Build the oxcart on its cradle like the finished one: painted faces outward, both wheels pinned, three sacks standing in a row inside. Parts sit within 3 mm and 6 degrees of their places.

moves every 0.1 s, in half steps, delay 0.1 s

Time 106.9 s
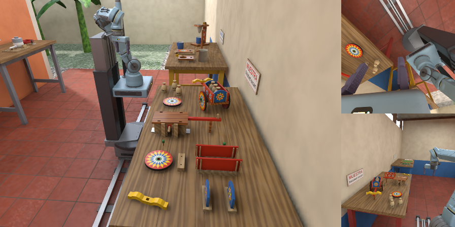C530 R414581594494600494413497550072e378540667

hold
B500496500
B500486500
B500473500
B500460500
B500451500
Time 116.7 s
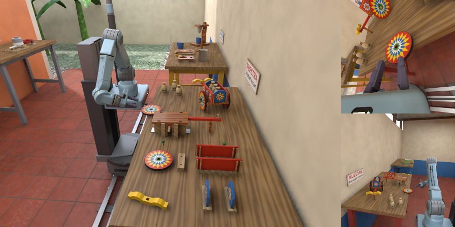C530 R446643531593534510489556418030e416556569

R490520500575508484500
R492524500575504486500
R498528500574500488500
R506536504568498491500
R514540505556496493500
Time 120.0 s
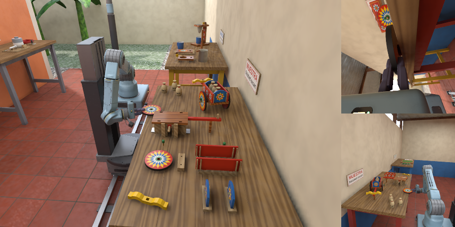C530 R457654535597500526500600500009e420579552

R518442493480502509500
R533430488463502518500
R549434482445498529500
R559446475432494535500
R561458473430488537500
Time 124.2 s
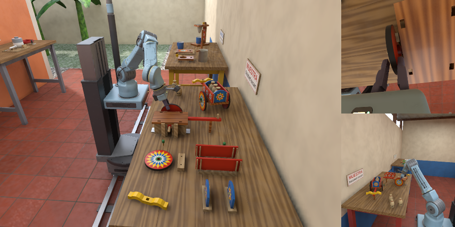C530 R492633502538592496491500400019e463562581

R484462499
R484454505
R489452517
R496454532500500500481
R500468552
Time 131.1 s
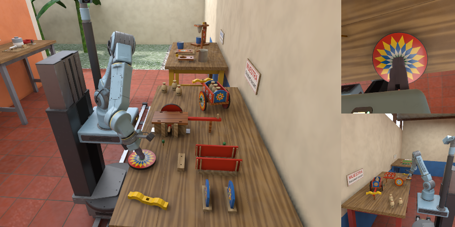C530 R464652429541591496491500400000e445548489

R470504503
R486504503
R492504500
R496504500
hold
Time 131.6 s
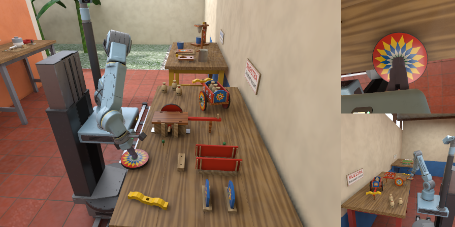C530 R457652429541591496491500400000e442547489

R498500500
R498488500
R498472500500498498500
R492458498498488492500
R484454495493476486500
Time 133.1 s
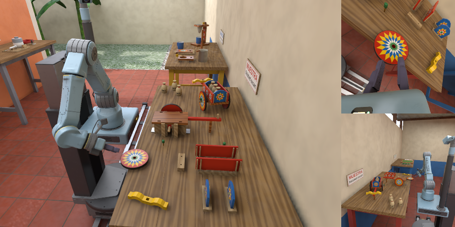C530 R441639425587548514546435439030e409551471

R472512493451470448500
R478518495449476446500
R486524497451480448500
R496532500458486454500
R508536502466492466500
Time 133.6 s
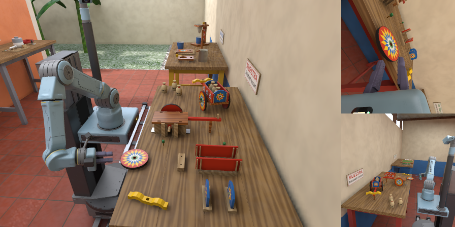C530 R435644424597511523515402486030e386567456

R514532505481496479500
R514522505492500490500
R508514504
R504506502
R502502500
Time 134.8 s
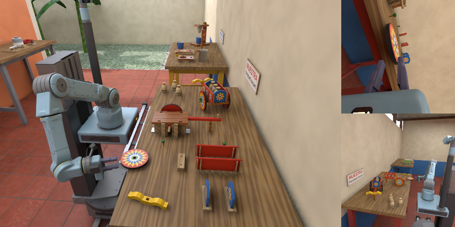C530 R440652426597501524501400500030e381579449

R535504510
R528502509
R518504505
R510504502
hold
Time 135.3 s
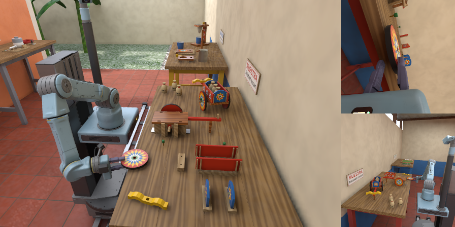C530 R447653427597501525501400500030e385579448

R500500500
R498500500500500500470
hold
R500500500
hold
hold
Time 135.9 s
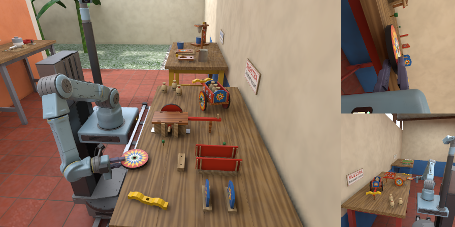C530 R447653427597501525501400500010e385579448

hold
hold
hold
hold
hold
R502484500
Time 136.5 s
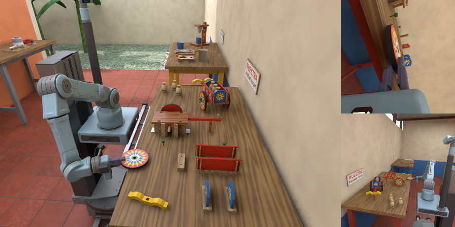C530 R447653427597501525501400500009e385579448

R506464502502500502500
R520444509511502514500
R539430514523504525500
R559428521534508536500
R569434525542512544500
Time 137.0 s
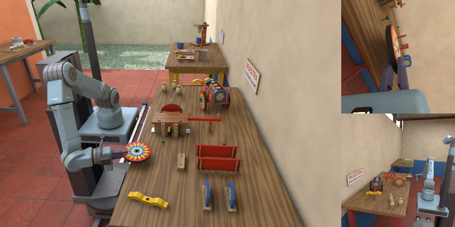C530 R453640429597511523514402487009e398561460

R571444527542516544500
R565454525540520542500
R561462525538522542500
R557466525536524540500
R553470523534526536500
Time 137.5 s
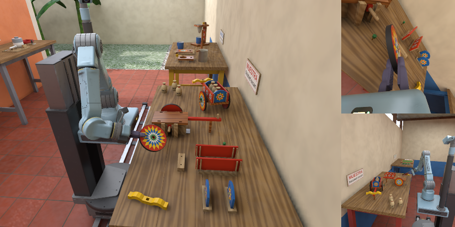C530 R470627435590539517542424451009e416545479

R551474522532528535500
R547478522530530533500
R543482522528530533500
R541484522525532531500
R539488520523534529500
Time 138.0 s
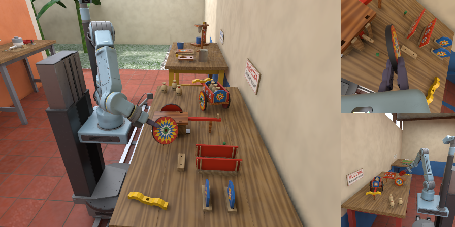C530 R483620441577563510545458421009e425537497

R533490520521534529500
R531492523521534529500
R527498525521538527500
R521508525519542527500
R515514525517542527500
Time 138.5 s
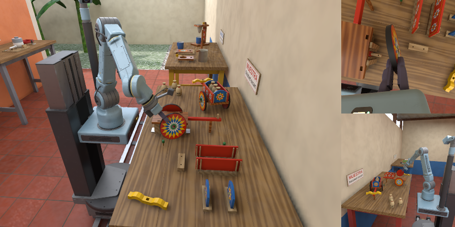C530 R493618447559581502523486404009e429535508

R501526526513536525500
R487538525511530520500
R479540517507522512500
R474534509502512508500
R478526507502504504500
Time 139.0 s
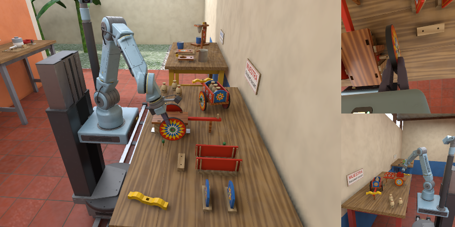C530 R492626454541591496494499400009e434535513

R482520507502502502500
R488524505
R498516500
hold
hold
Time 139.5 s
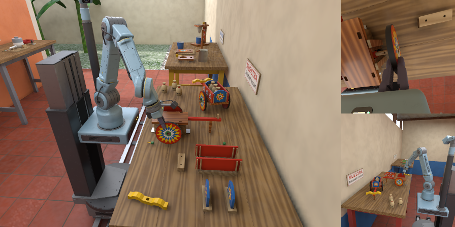C530 R488631455539592496491500400009e434535513

hold
hold
hold
R500506506500502500500
R503512512
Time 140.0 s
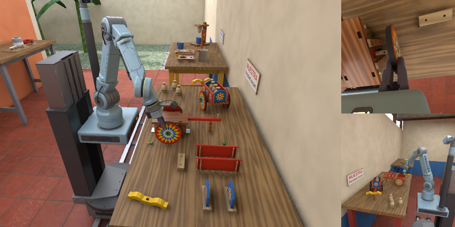C530 R488631455539592496491500400009e434535513

R503510516
R501504518
R501500522
R501500526
R503500528
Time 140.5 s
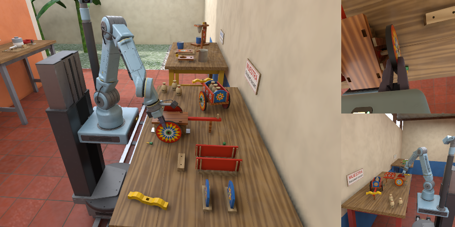C530 R489633461539592496490500400009e433534515

R503500528
R501500524
R501500522
hold
hold
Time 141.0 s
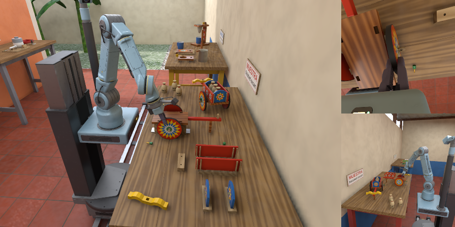C530 R489633467539592496490500400009e431533518

R500500500
hold
R500500500500500500510
hold
hold
hold
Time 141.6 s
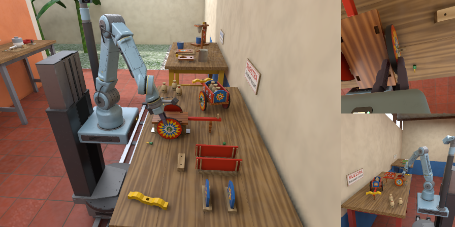C530 R489633467539592496490500400020e431533518

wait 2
R494484500
R488468499
R488454499498498502500
R498446496494494504500
R526440491486480507500
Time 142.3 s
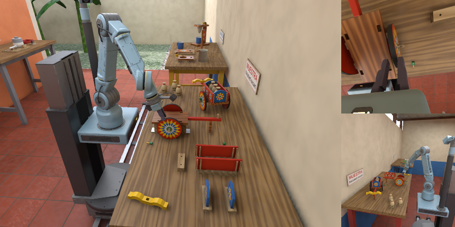C530 R488626466539592496491499400020e426532520

R559438483479466513505
R585442476471454519500
R599448473467446522500
R607458471467440526500
R609470471469440527500e591538474
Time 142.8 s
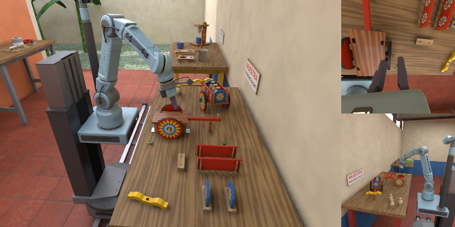C530 R504610461528595487527479406025e434534521

R611480471469438531500
R613492469472436533500
R609512471476438533500
R603528471480442533500
R597550473482446533500
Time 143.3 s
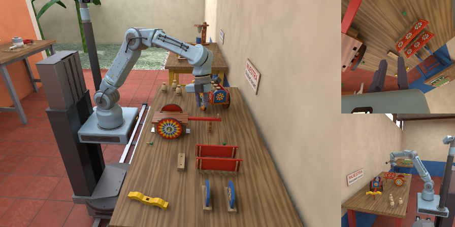C530 R534606452510596473580476446025e462549512

R589574476485450531500
R569592481489462525500
R551604486493472518500
R532600492495482512500
R518592495496490506500
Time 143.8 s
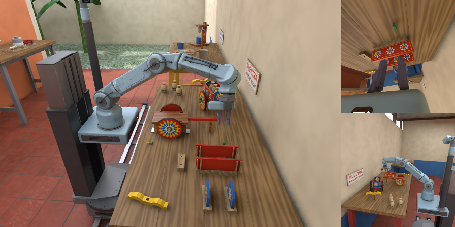C530 R556626446498593464599496485025e485575505

R508568498498496502500
R502542500500498502500
R502520500
R500510500
hold
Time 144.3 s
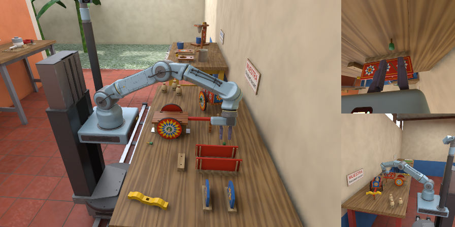C530 R558643446496593462600500490025e490582504

hold
hold
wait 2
R500510510
R499520520
R499530518
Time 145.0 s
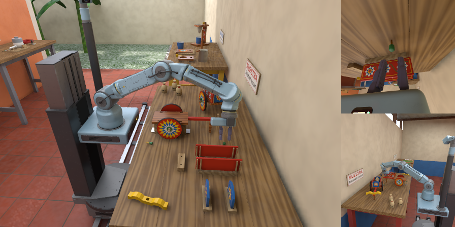C530 R558644446496593462600500490025e490582505

R498534508
R498530500
R498520496
R498510496
hold
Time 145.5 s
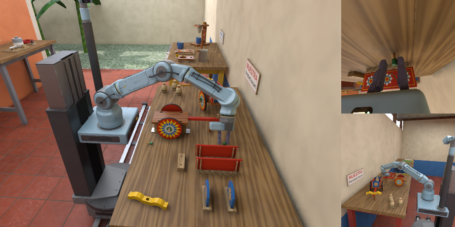C530 R558651448496593462600500490025e491583506

R500500500
R500500500500500500476
hold
hold
hold
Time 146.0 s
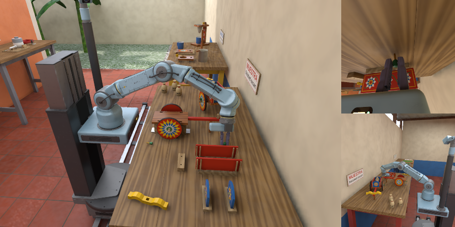C530 R558652448496593462600500490012e491583506

hold
hold
hold
hold
R504486500
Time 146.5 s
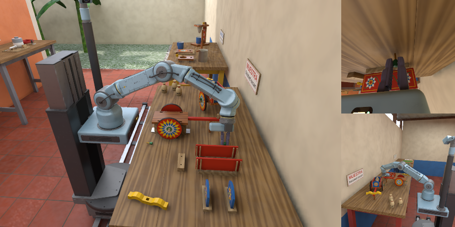C530 R558652448496593462600500490011e491583506

R510468502
R524446507
R537432516
R530420535
R513414555
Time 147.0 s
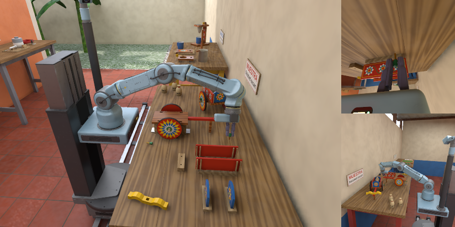C530 R564639451496593462600500490011e492586506

R487420573
R466434582
R448446587e441398561
R438458587e433404557
R432468585
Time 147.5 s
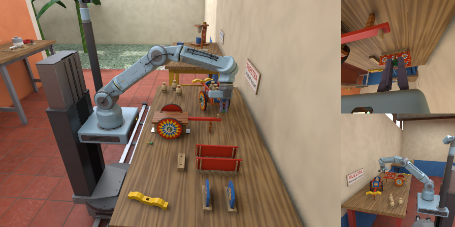C530 R554619474497592462600500490011e480562522

R428474586
R422480582
R418486578
R416492576
R413498574
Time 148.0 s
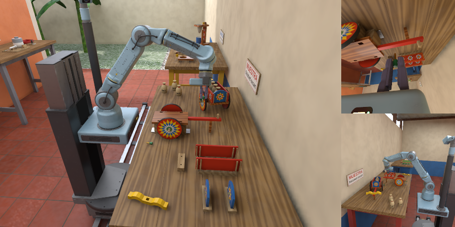C530 R533614497497593462600500490011e459544535

R409508568
R407516562
R406528549
R409540532
R426548510
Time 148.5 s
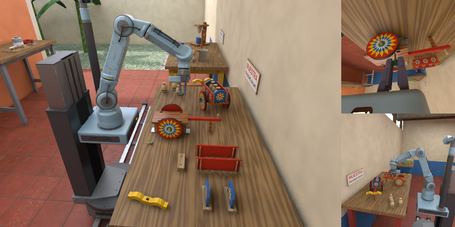C530 R510619512497593462600500490011e441535539

R449548488
R469544477
R481534475
R489526479
R493520482
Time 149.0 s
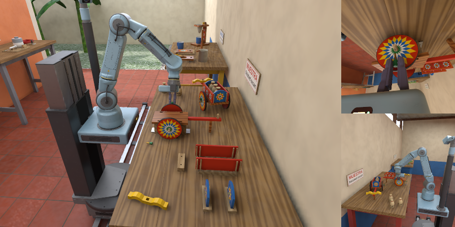C530 R499631508496593463600500490011e437534538

R497512488
R500506494
R500502498
hold
hold
hold
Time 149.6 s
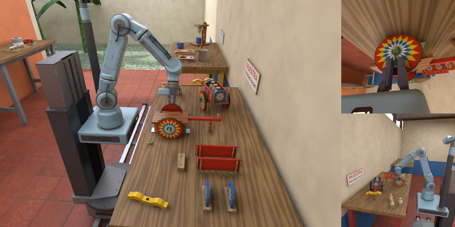C530 R498633506496593463600500490011e438534538

hold
R502504502500500496500
R502508502500500494500
R502506500
R500506498500498498500
R500506498
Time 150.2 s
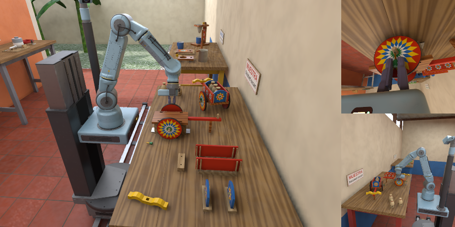C530 R499635506499593462599497490011e438534538

hold
R500502500
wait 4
R500506500
R500510500
R500516500
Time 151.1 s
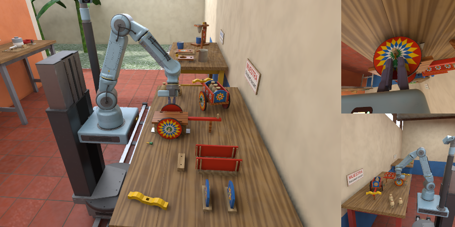C530 R499636506500593462600497491011e439534538

R500520500
R500524500
R500522500
R500522500
R500522500
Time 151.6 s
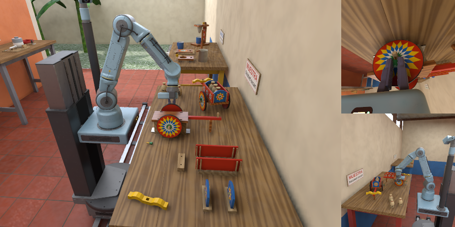C530 R499639506500592462600497491011e441535538

R500520500
hold
R500510500
R500504500
R500500500
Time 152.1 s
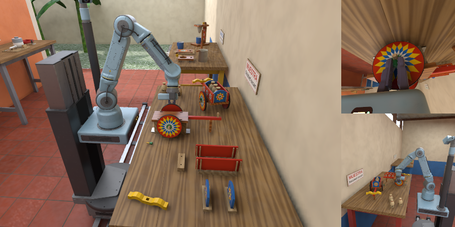C530 R499640506499592462600497491011e442536539

R500496500
hold
hold
R500500500
hold
hold
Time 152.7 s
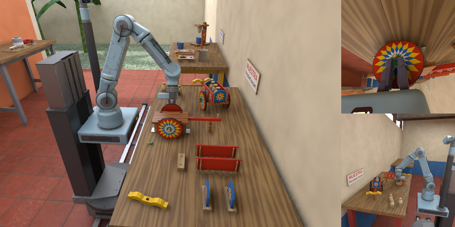C530 R499639506500593462600497491011e441535538

hold
hold
R500500500500500500511
hold
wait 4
R502486504
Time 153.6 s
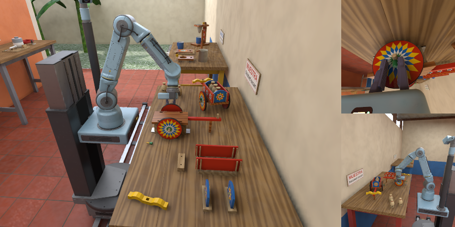C530 R499639506500593462600497491022e441535538

R504468510
R511446520500496500500
R515428521502488502500
R504412504506472504500
R491406480508458506503
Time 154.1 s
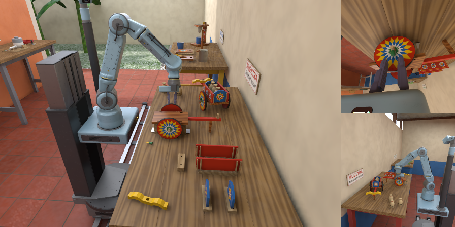C530 R501628510501593463600497495022e435533538

R478418459508448504500
R469436447506446504500
R465450440504446504500
R465464438504448502500
R463474436504450502500
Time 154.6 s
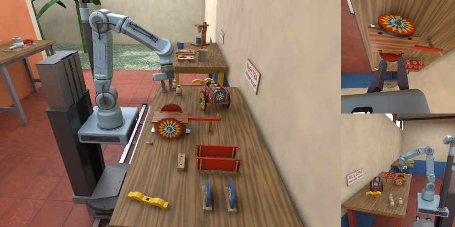C530 R494607499512595472591500541025e415529532

R461484436502450500500
R463498438500452500500
R461506438500454500500
R463514440500456498500
R465528444498460496500
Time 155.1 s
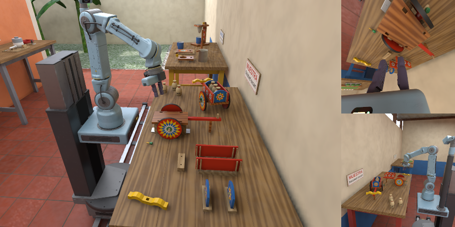C530 R483605480523596484560499580025e406529529

R469538447498462496500
R470544451498464498500
R474556457496470498500
R478566465498474496500
R480576467498478496500
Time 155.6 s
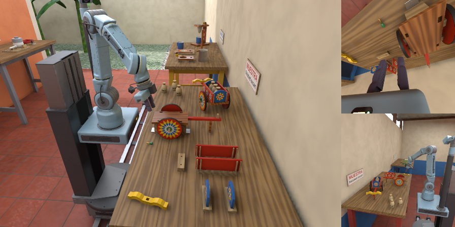C530 R475615468530595490534499594025e412529527

R483590471498482498500e585516474
R487602479498484498500e590524462
R491598486498488498500e576526452
R494586492498494498500e560526451
R498560496
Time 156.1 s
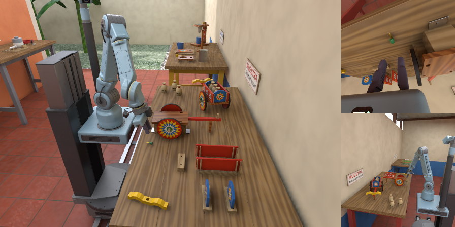C530 R470641461533594495518500598025e434534517

R498536498
R500516500
R500506500
R502502500500498500500
R500500500
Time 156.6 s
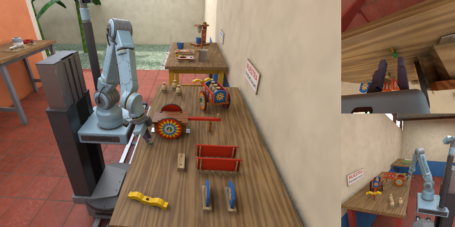C530 R470650460533594494517500599025e440537511

hold
hold
hold
R506512500500502502500
R510526498500504502500
R510528496500504502500
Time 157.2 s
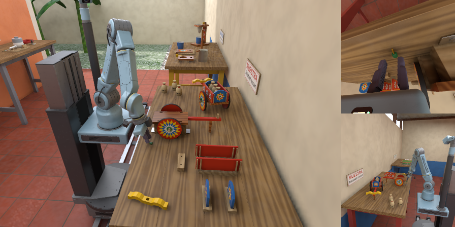C530 R470651460533594494517500599025e441538511

R506520494
R504510498
hold
R498500500
R500500498500500500475
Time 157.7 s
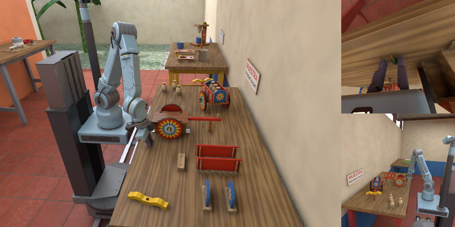C530 R472656459532595494519500598025e445540508

R500500500
hold
hold
hold
hold
